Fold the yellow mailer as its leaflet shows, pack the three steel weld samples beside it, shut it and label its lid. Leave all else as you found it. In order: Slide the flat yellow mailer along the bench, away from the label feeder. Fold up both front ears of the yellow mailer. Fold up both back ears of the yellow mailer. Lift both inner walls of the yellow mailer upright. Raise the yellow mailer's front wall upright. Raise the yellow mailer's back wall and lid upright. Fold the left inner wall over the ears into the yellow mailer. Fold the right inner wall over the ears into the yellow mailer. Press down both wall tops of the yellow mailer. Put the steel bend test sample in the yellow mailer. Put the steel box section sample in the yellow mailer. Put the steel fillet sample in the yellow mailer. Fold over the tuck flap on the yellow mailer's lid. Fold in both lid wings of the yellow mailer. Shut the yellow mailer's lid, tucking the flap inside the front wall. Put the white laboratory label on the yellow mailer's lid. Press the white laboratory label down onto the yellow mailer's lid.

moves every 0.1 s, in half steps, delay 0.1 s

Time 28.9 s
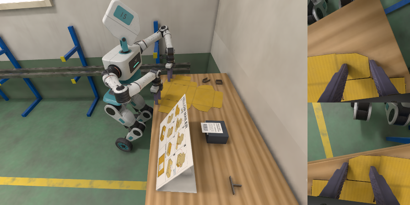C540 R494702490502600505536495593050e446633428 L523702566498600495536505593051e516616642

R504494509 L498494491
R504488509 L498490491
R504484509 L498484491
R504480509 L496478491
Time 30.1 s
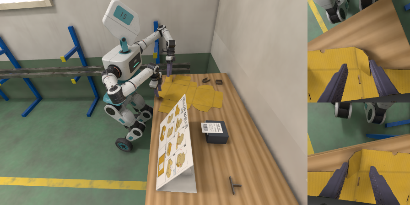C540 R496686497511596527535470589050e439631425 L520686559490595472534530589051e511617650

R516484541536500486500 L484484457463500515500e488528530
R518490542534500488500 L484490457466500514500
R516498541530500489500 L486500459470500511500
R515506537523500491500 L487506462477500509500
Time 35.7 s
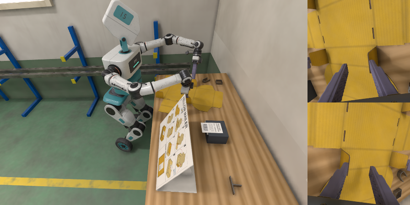C540 R550681486520584550530446579049e464637441 L568681531482584449530554579050e526627617

R514520534 L486518466490500506500
R513522532500500502500 L488522466502500500500
R509522529491500504500 L489522470507500496500
R509528523489500503500 L491528477510500494500
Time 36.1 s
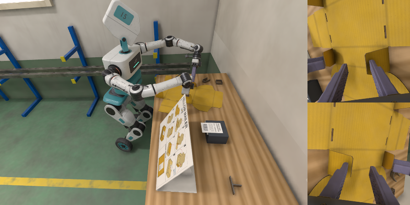C540 R553685493521581554529442576050e465641442 L565685524480582446529558576050e527631616

R510534519489500503500 L492534482511500497500
R507536514491500504500 L494538484509500496500
R505540514493500502500 L497540487507500498500
R504540509496500501500 L498540491505500497500
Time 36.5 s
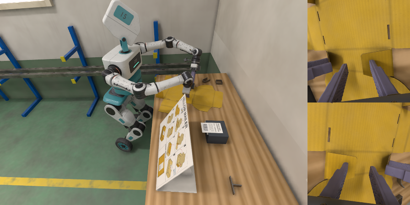C540 R554692497519586548531449580050e469641446 L563692520482586452531551580050e527631610

R503530505498500501500 L499530496502500499500e500500494
R500510498 L500510500e501498496
R495482486 L505482514e498488510
R489456470e487470484 L511456530502500500500e496478517
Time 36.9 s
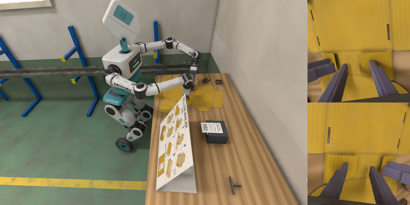C540 R555696498518587547531450581050e470643447 L563696519483587453531550581050e527632608

R477426445494500500500e481452479 L521426557505500497500
R461418424486500505500 L525416581512500495500
R433442413481500510500 L510440610520500493500
R406476413474500512500 L489476627527500490500
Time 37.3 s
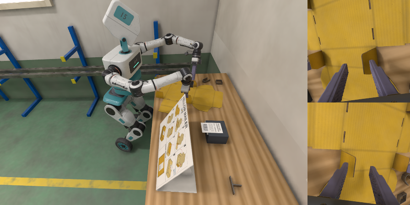C540 R548681485517590540532456584050e466635443 L567681533485590459533544584050e526625614

R390504419470500513500 L475504634532500489500e474464586
R384524428468498513500 L466524634533500490500e471472581
R388552437470498513500 L461552622532500489500e470488577
R402572448472500514500 L462572604529500491500
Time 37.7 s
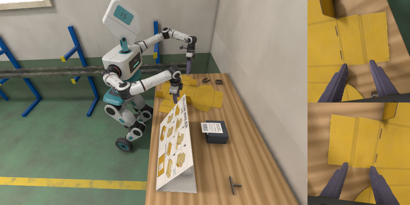C540 R525683467509598519535479591050e451630431 L561683562494598480535521591050e520618632

R430562466479500511500 L470562571522500493500
R459540482488500507500 L482540541513500497500
R482518491 L493520519
hold
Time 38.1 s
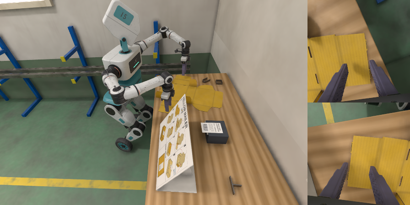C540 R512695461504600506536493593050e442632426 L556695576498600493535507593050e516619642

R498502501
R500502502
hold
hold
R498522500 L498524501500502500500
